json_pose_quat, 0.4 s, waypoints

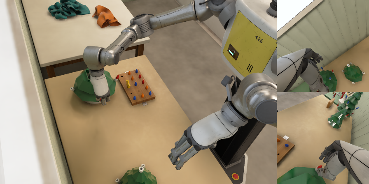R 648 -240 116, -4 -36 -93, 7 93 -36, 27, tips 15 29 134, 26 72 136, 7 72 135, -11 44 69. L 564 301 441, 0 0 -100, -100 0 0, 104, tips 9 10 133, 25 -112 135, 6 -113 135, -11 -113 131. Base. Camera 875 543 1059, -31 -59 -75, -91 41 6
{"right": {"position": [0.648, -0.240, 0.116], "rotation": [0.013, -0.036, -0.982, 0.184], "gripper": 0.027, "thumb": [0.015, 0.029, 0.134], "index": [0.026, 0.072, 0.136], "middle": [0.007, 0.072, 0.135], "ring": [-0.011, 0.044, 0.069]}, "left": {"position": [0.564, 0.301, 0.441], "rotation": [0.001, 0.707, -0.707, -0.001], "gripper": 0.104, "thumb": [0.009, 0.010, 0.133], "index": [0.025, -0.112, 0.135], "middle": [0.006, -0.113, 0.135], "ring": [-0.011, -0.113, 0.131]}, "base": [0.000, 0.000, 0.000]}

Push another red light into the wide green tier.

{"right": {"position": [0.567, -0.271, 0.140], "rotation": [0.011, 0.010, -0.991, 0.131], "gripper": 0.028, "index": [0.026, 0.073, 0.136], "middle": [0.006, 0.072, 0.135], "ring": [-0.011, 0.044, 0.071]}, "left": {"position": [0.563, 0.300, 0.442]}}
